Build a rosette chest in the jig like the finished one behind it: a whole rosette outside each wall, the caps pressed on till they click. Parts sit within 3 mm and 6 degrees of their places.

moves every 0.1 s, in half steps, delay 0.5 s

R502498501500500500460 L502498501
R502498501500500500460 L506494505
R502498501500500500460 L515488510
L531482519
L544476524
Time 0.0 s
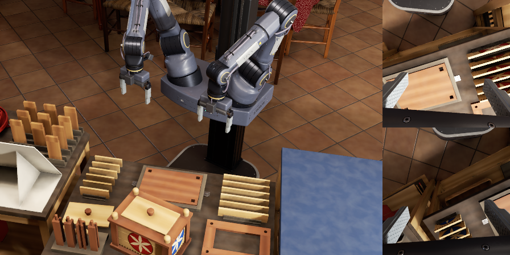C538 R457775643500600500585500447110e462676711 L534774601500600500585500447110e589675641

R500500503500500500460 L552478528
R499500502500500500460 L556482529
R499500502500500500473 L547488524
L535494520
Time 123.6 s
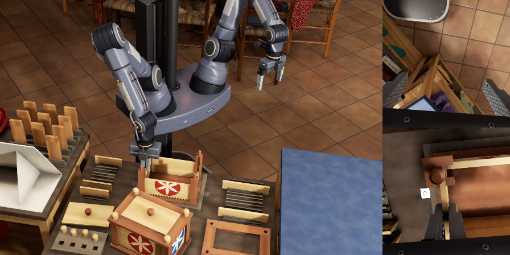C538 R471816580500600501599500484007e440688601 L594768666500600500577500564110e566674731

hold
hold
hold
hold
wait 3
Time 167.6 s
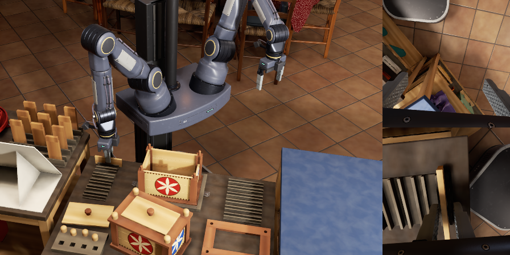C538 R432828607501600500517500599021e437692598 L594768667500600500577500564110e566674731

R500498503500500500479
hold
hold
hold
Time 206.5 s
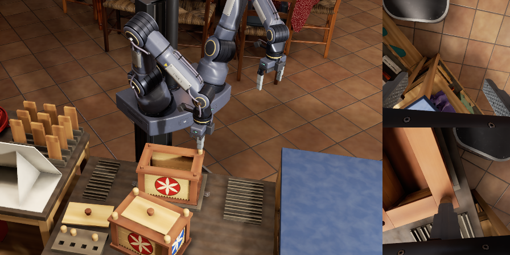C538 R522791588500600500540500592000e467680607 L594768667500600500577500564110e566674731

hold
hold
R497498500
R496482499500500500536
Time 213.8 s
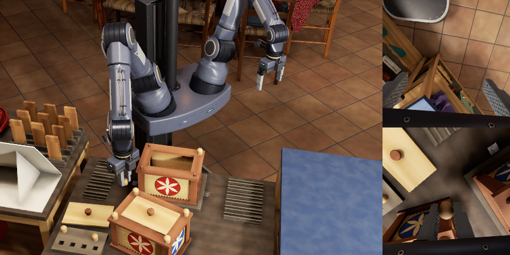C538 R462796548500600500563500577020e450683604 L594768666500600500577500564110e566674731

R627478513
R621486508e547514473
R600500505
R574514499
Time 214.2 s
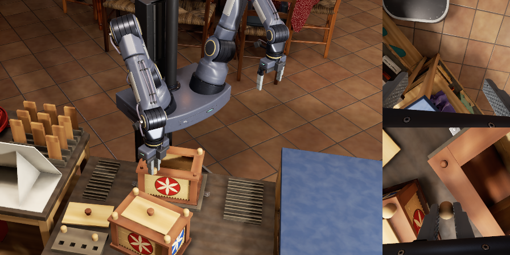C538 R487790555500600500563500577020e456681607 L594768667500600500577500564110e566674731

R541524499
R516524500
R502516501
hold
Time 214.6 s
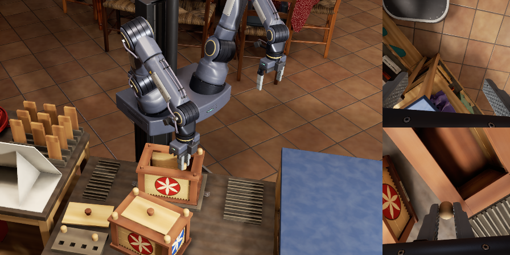C538 R512787557500600500563500577020e466683602 L594768667500600500577500564110e566674731

hold
hold
hold
hold
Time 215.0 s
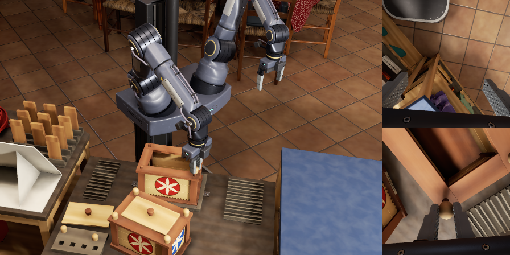C538 R518792557500600500563500577020e471686598 L594768667500600500577500564110e566674731

R497500500
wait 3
R499500502
R499504502
R499508502
R499508502
R499508502
R499508502
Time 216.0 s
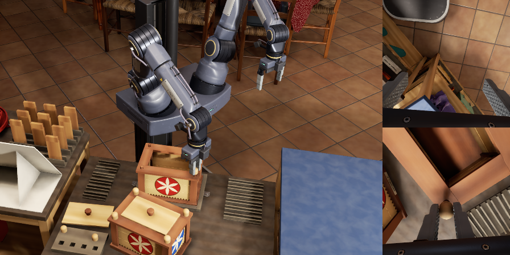C538 R517792557500600500563500577020e471686598 L594768667500600500577500564110e566674731

R499508502
R499506502
R499506502
hold
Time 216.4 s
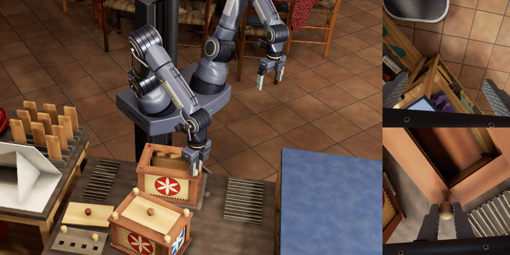C538 R517794557500600500563500577020e472686597 L594768667500600500577500564110e566674731

hold
R499498502
hold
hold
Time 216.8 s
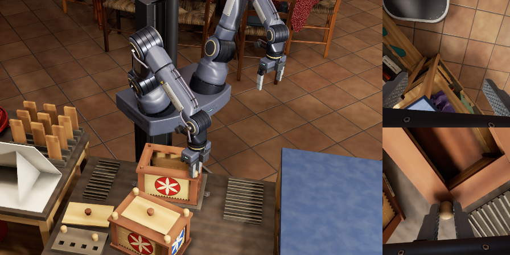C538 R517796557500600500563500577020e472687597 L594768667500600500577500564110e566674731

hold
R499500502500500500510
R499500502500500500508
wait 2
R499492502
R499480502
R499472502
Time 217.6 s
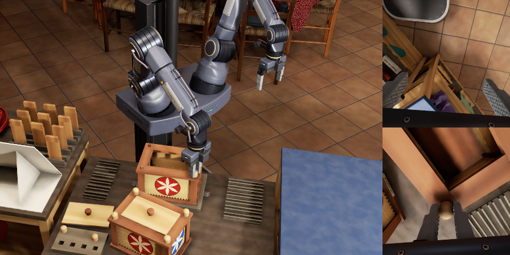C538 R517796557500600500563500577027e472687597 L594768667500600500577500564110e566674731

R499474502
R499484502
hold
R499496502
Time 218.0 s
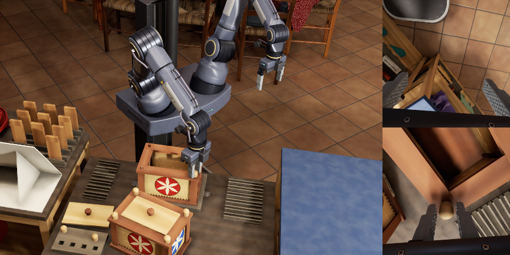C538 R517794557500600500563500577028e471686597 L594768667500600500577500564110e566674731

R499498502500500500472
hold
hold
hold
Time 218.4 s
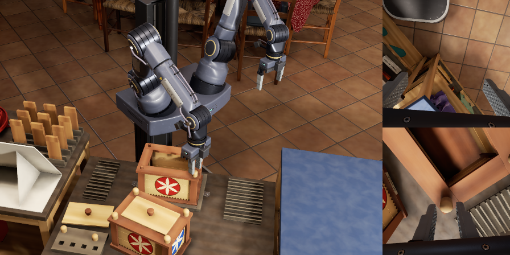C538 R517791557500600500563500577028e470685599 L594768667500600500577500564110e566674731

hold
hold
hold
R499502502
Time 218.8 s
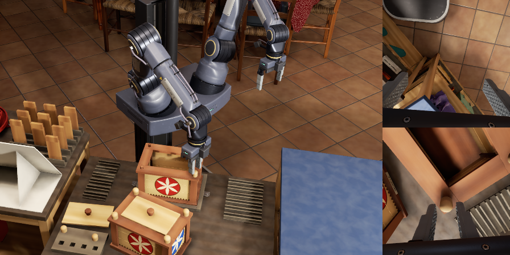C538 R517791557500600500563500577023e470685599 L594768667500600500577500564110e566674731

R499506502
R499508502
R499508502
R499510502
R499512502
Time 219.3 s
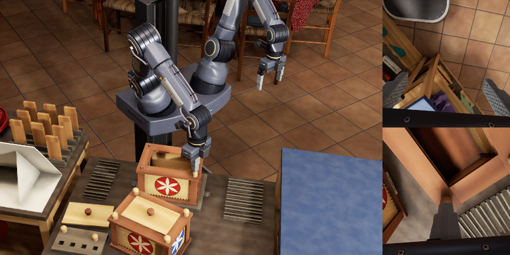C538 R517791557500600500563500577000e470685599 L594768667500600500577500564110e566674731

R499514502
R498516503
hold
hold
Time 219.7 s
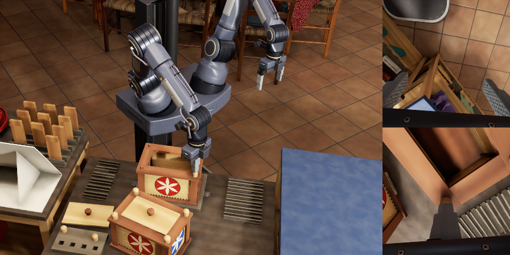C538 R517791557500600500563500577000e471685599 L594768667500600500577500564110e566674731

R498498503
R496482502502500501536
R485458496500504500500
R466444491498508499500
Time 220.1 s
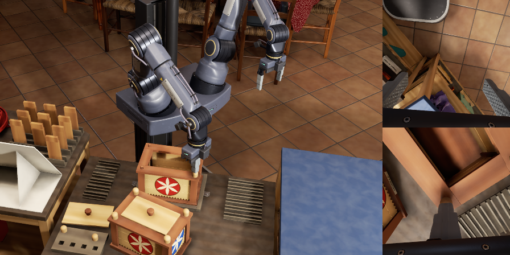C538 R517792557500600500563500577000e471686598 L594768667500600500577500564110e567674731

R435454479498516499500
R405472469500524500500
R387490463502530501500
R386504461500530500500
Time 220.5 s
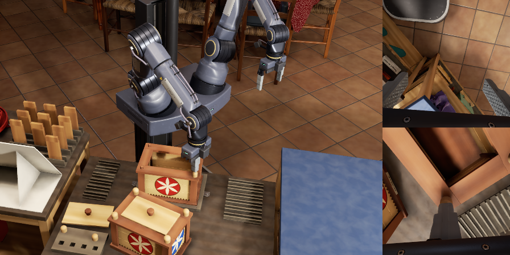C538 R516788556500600500564500577002e469684600 L594768666500600500577500564110e566674731

R381514460500532500500
R381516460500532500500
R384518460500530500500
R383520462499530502500
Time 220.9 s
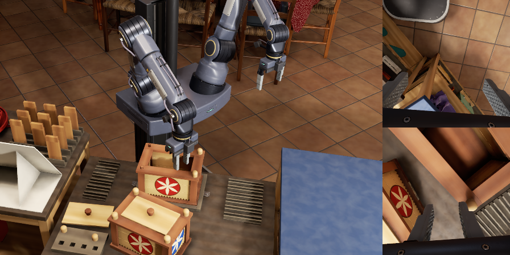C538 R499782550500600500575500566036e460681605 L594768667500600500577500564110e566674731

R383522462499532502500
R383520462499532502500
R386520461500530500500
R384520463500530500500
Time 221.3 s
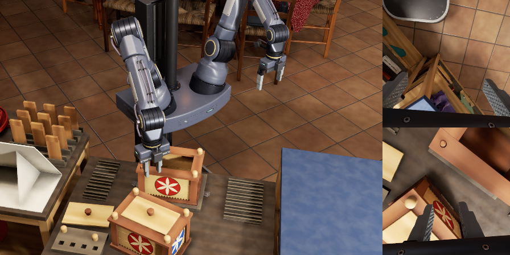C538 R474785542500600500588499547036e455683604 L594768667500600500577500564110e566674731

R381522460499530502500
R384524463499530502500
R386534461499530502500
R392544463498530499500
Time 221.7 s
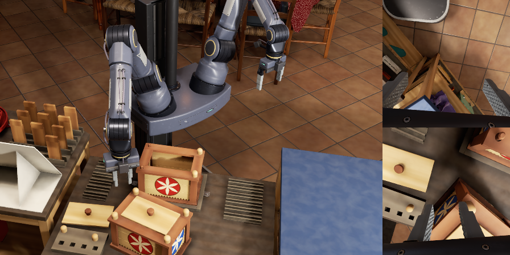C538 R450790533500600500597500526036e450687598 L594768667500600500577500564110e566674731

R399560467498528499500
R408574471499524502500
R435582479499516502500
R459580488499510502500
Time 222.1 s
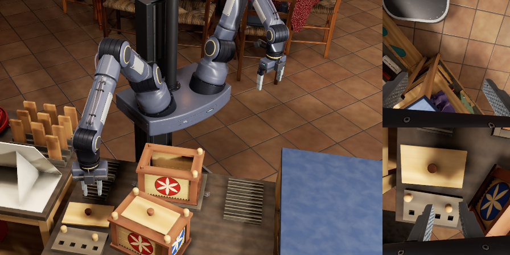C538 R425795525500600501600500504036e444697589 L594768667500600500577500564110e566674731

R481562495499506502500
R493542499
R498516499
R500504500
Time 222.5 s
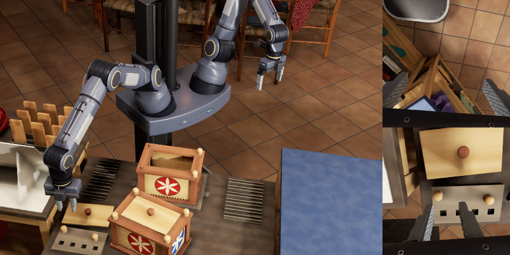C538 R406810518500600501599500487036e437714580 L594768666500600500577500564110e566674731

hold
hold
hold
hold
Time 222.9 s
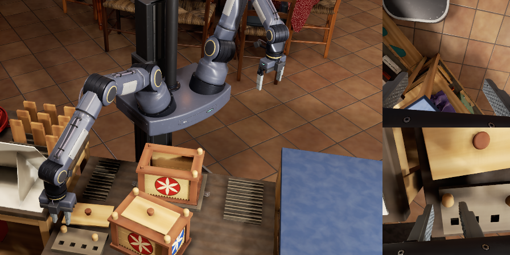C538 R404821517500600500599500484036e435722577 L594768666500600500577500564110e566674731

R502496504
hold
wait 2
R502510501
R504524501498500499500
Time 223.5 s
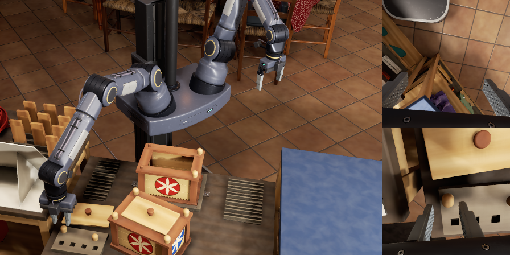C538 R404821517500600500599500484036e435721577 L594768666500600500577500564110e566674731

R504536501
R502534501
R499526502
R499516502
hold
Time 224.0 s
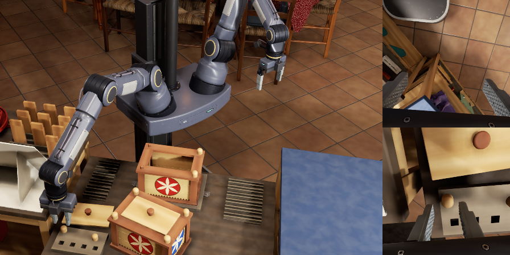C538 R404821517500600500599500484036e435722577 L594768666500600500577500564110e566674731

hold
R502496501500500500464
hold
R500498503
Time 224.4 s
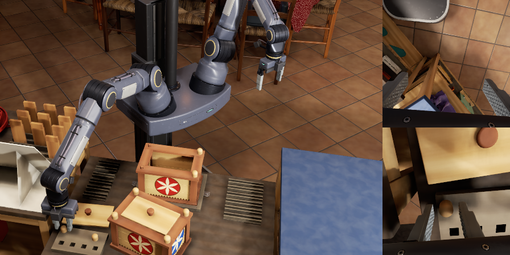C538 R404829517500600500599500484036e434727575 L594768666500600500577500564110e566674731

hold
hold
hold
hold
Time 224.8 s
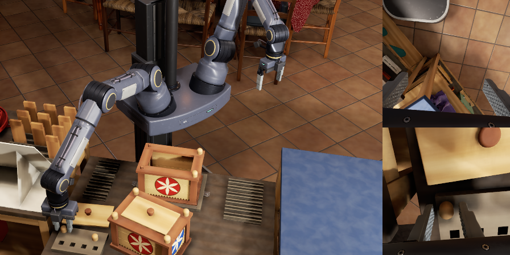C538 R404829517500600500599500484036e434727575 L594768666500600500577500564110e566674731

hold
R502482501
R503466505
R520448523
R539442548
R558440568
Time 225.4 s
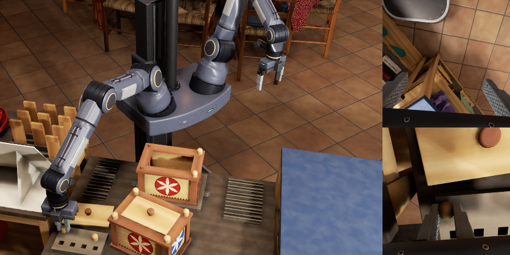C538 R404829517500600500599500484020e434727575 L594768666500600500577500564110e566674731

R572444584
R580448593
R581454594
R583458595
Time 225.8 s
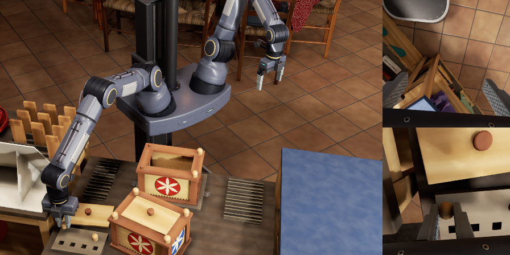C538 R407822520500600500599500484020e437716579 L594768666500600500577500564110e566674731

R581460594
R583460595
R583460595
R580460596
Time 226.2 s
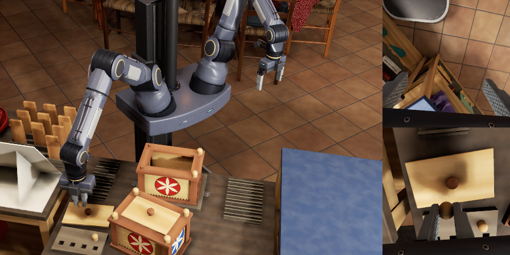C538 R422811537500600499599500484020e444695592 L594768667500600500577500564110e566674731

R582460597
R580462593
R583462595
R580464593
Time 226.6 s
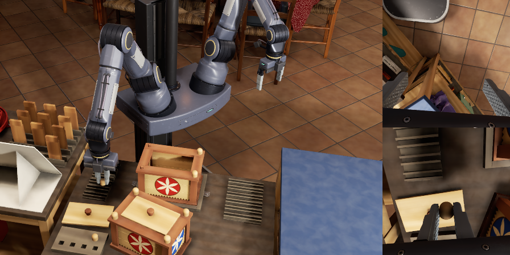C538 R439803557500600499599500484020e448682608 L594768666500600500577500564110e567674731

R575470586
R561482571
R547494554
R528508532
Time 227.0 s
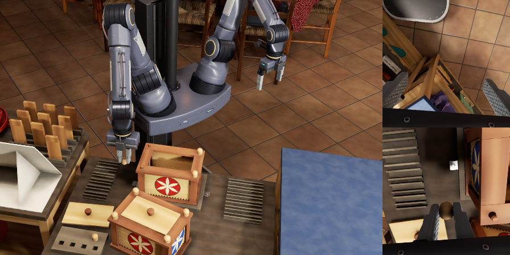C538 R457794576500600499599500484020e445674627 L594768667500600500577500564110e567674731

R512516514
R503514505
hold
hold
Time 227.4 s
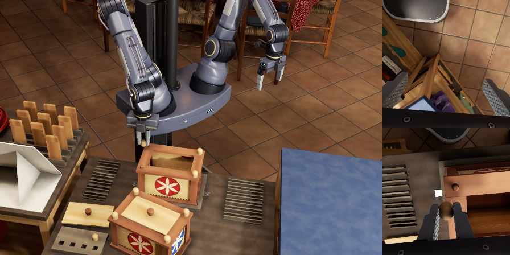C538 R470790592500600499599500484020e440674636 L594768667500600500577500564110e566674731

hold
hold
hold
R498500496
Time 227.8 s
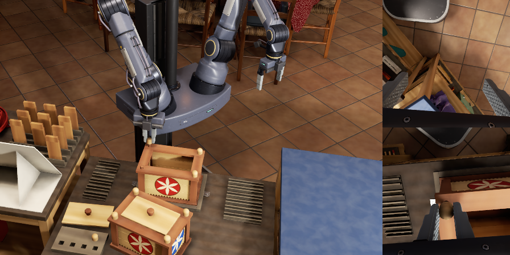C538 R474792596500600500599500484020e441674635 L594768667500600500577500564110e566674731

hold
hold
R499500502
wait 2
R499504502
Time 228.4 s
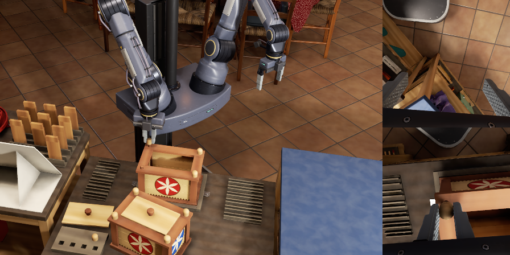C538 R474792595500600500599500484020e441674634 L594768667500600500577500564110e566674731

R499510502
R499512502
R500510500
R500510500
R499510502
hold
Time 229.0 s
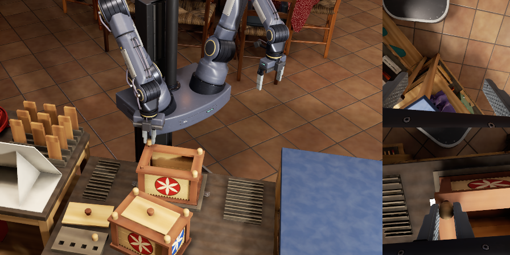C538 R474793595500600500599500484020e442674633 L594768667500600500577500564110e566674731

hold
hold
R499500502
hold
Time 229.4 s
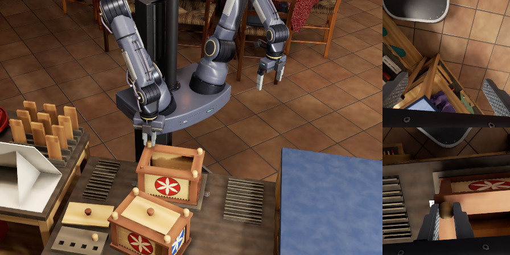C538 R474796595500600500599500484020e444674630 L594768667500600500577500564110e566674731

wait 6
R499500502500500500510
R499500502500500500508
hold
hold
hold
R500498500
R500496500
R500484500
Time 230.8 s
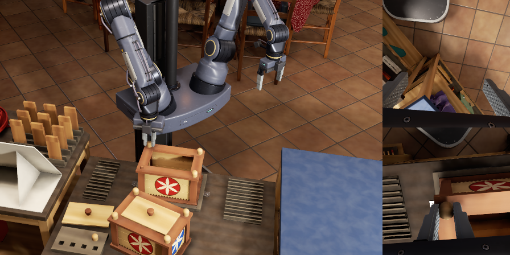C538 R474796596500600500599500484020e443674631 L594768667500600500577500564110e566674731

R500474500
R500474500
R499482502
hold
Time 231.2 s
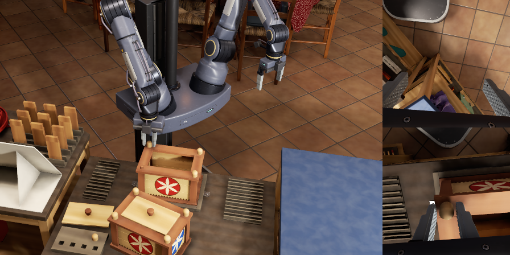C538 R474795595500600500599500484028e443674631 L594768667500600500577500564110e566674731

hold
R500498500500500500472
hold
hold
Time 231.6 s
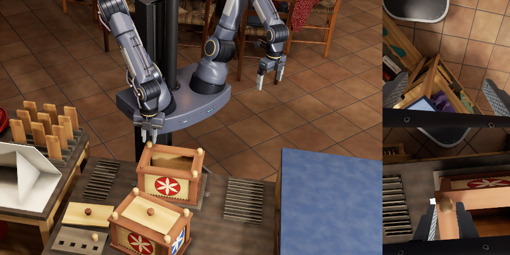C538 R474791595500600500599500484028e440674635 L594768667500600500577500564110e566674731

hold
hold
hold
hold
R499502502
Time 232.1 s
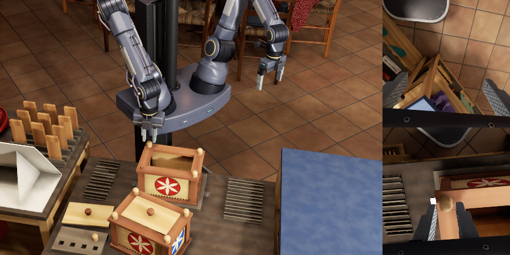C538 R474790595500600500599500484021e440674636 L594768667500600500577500564110e566674731

R499506502
R499508502
R499510502
R499510502
R499514502
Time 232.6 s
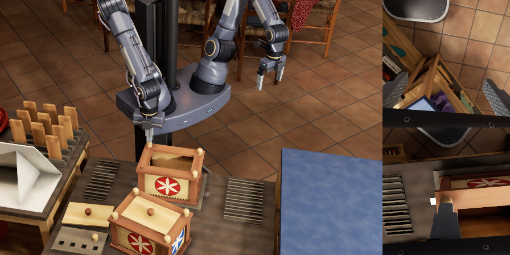C538 R474790595500600500599500484000e440674636 L594768667500600500577500564110e566674731

R499516502
R499518502
hold
hold
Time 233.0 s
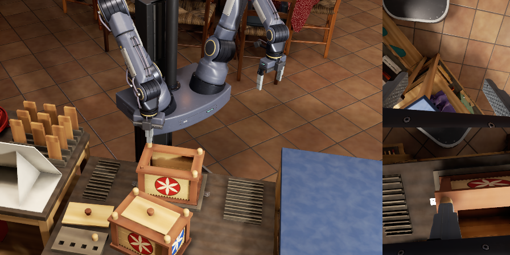C538 R474791595500600500599500484000e441674635 L594768667500600500577500564110e566674731

R499502502
R497486500500500500536
R493470487500504500500
R483462469500508500500
R470478438500516500500
R458496411500524500500
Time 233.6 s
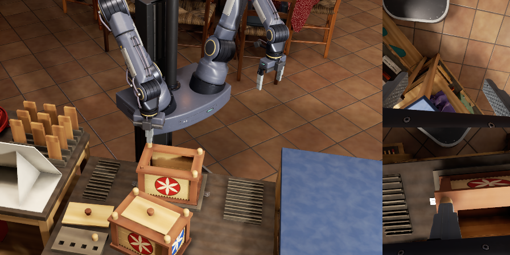C538 R474791595500600500599500484000e441674635 L594768667500600500577500564110e567674731

R450512395500528500500
R445520388500530500500
R445524391500530500500
R443528387499530502500
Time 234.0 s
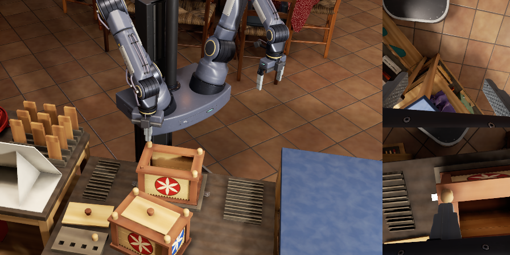C538 R471786590500600500598500480003e440674637 L594768667500600500577500564110e566674731

R443530387497528500500
R447528393497528500500
R445528391499530502500
R447530390499530502500
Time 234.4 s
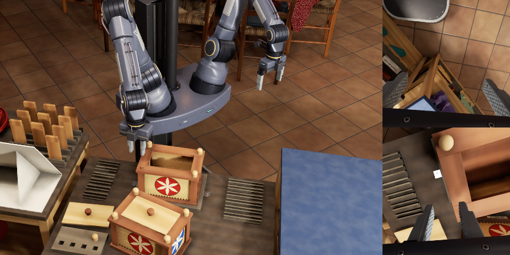C538 R461789569500600501592500461036e448676620 L594768667500600500577500564110e566674731

R450534392498528499500
R449540394498528499500
R450548398497528500500
R454558406499526502500
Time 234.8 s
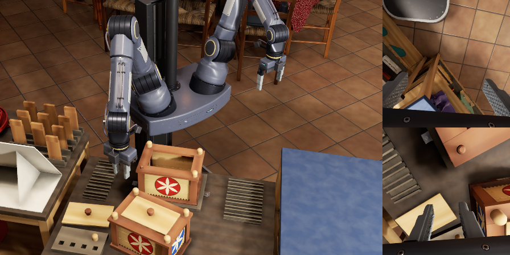C538 R450795545500600500582500442036e454685600 L594768667500600500577500564110e566674731

R469564433499518502500
R479570458497510500500
R492554484497504500500
R498538496
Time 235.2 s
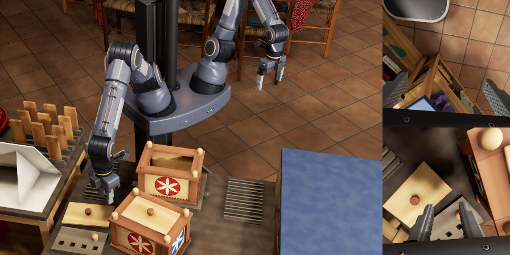C538 R438803522500600501568500426036e454702582 L594768667500600500577500564110e566674731

R502518501
hold
hold
hold
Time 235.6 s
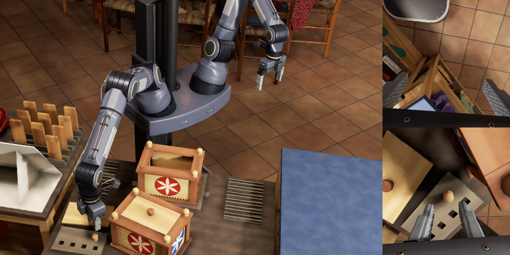C538 R432817509500600500559501419036e452719573 L594768666500600500577500564110e566674731

hold
hold
R502496504
hold
